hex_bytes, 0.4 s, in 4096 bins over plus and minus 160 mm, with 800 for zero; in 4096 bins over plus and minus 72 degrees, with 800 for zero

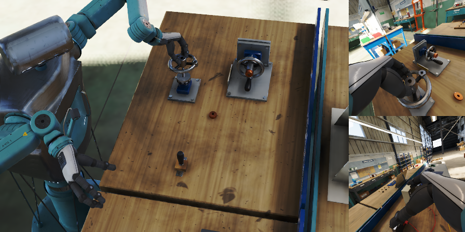R -243 1067 724, 84 49 -21, -14 -18 -97, 96, tips 15 -12 123, 21 106 124, 4 106 125. L -63 1314 1444, 34 92 -22, -53 -1 -85, 24, tips 15 -25 124, 24 -64 126, 6 -64 126. Base. Camera 1507, -5 75 66, 100 7 0

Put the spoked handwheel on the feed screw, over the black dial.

80080080080080080000080080080080080080080080080078D76382B8037FE7F0E6C800800800800800800800800800800800800
